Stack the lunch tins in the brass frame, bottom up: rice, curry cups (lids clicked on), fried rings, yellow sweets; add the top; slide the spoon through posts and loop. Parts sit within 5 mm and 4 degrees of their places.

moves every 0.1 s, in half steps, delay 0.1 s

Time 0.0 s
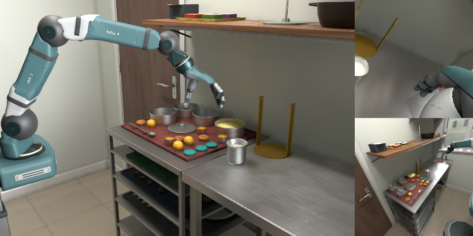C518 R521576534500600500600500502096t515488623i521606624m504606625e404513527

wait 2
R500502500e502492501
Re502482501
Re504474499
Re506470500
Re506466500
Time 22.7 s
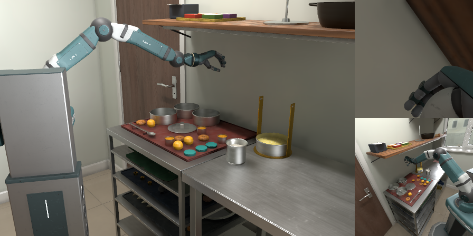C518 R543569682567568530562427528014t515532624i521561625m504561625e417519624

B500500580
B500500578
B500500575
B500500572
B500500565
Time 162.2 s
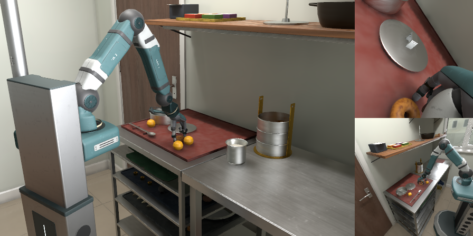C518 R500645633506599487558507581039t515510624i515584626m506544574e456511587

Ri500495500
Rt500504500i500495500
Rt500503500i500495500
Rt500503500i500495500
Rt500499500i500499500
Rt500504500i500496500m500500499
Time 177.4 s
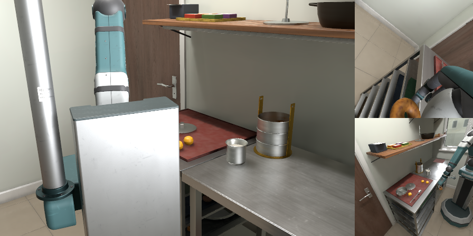C518 R443625593513599494474509596031t515515624i515577626m506545562e452498518

R609480500498524499500
R614480499499524497500
R616480500499526497500
R616478500498526499500
R616478498498526499500
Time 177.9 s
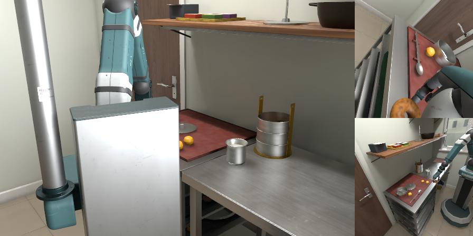C518 R471619593511599490498510599031t515515624i515577626m506545562e461496514

R616480498499524497500
R616480498499524497500
R616480500499524497500
R614480497498522499500
R614480497498522499500
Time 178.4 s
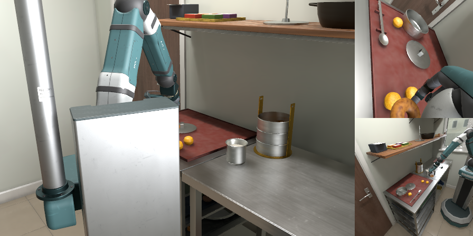C518 R503613593509599486522512597031t515515624i515577626m506545562e470497512

R614480499501522498500
R616482500501520498500
R616482500498520499500
R613482501498518499500
R613482501501518498500
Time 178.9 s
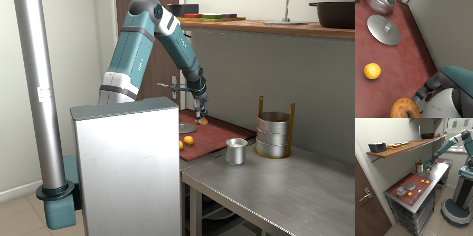C518 R529609593506599484538513592031t515515624i515577626m506545562e480500514

R611482503501516498500
R610482504500516500500
R611484507500514500500
R611486509500514500500
R610488511500512500500
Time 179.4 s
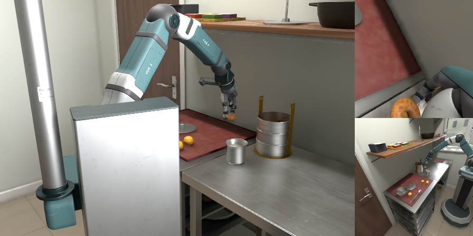C518 R558605595503598483551513585031t515515624i515577626m506545562e493508519

R609488515501510498500
R607492520501508498500
R605496528500508500500
R593502539
R580506545498502499500
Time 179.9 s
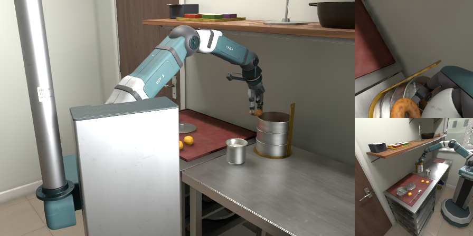C518 R586603602501598481557515581031t515515624i515577626m506545562e508528527

R557510544
R535510535501498498500
R517504520
hold
hold
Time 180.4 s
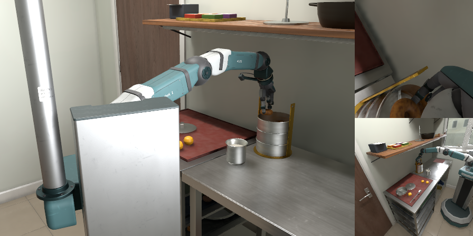C518 R594605609502598481557515581031t515515624i515577626m506545562e515547533

hold
R499520504
R498544506t499511499
R499558504
R499556502
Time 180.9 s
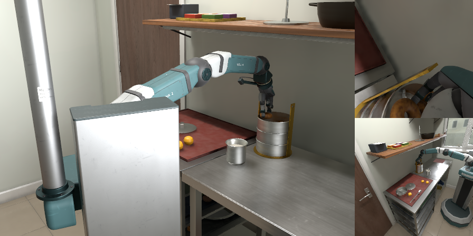C518 R594613610502598481557515581031t515515624i515577626m506545562e516549533

R500544500
R500530500
R500514500
hold
Rt502511499
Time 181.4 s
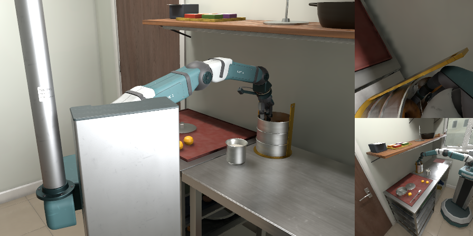C518 R594620610502598481557515581031t514515624i515577626m506545562e516551534

hold
Rt501509499i501491499
R500498500t499503500i500497500
Rt499499500i500501500
R500498500t499497500i500503500
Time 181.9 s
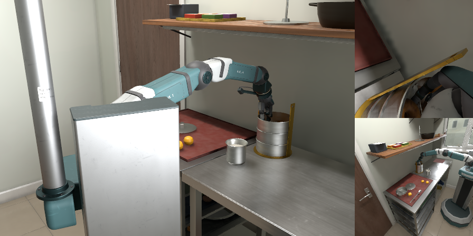C518 R594620610502598481557515581032t514514625i515578626m506545562e516551534

hold
hold
R500498500t501500500m500499505
R500488500m500499506
R500476500t501501500m500501507
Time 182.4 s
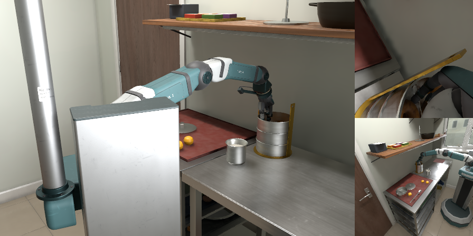C518 R594619610502598481557515581035t515512624i515580626m506544566e516551534

R500462500m500500506
R498454499m500500505
R498454499m500499504
R500462500
R500476500
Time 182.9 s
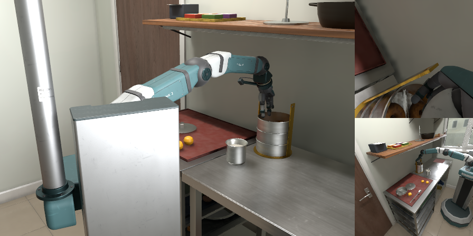C518 R594608610502598481557514581034t515513624i515580626m506544574e515548533

hold
hold
hold
hold
R500498500e500510500
Re500520500
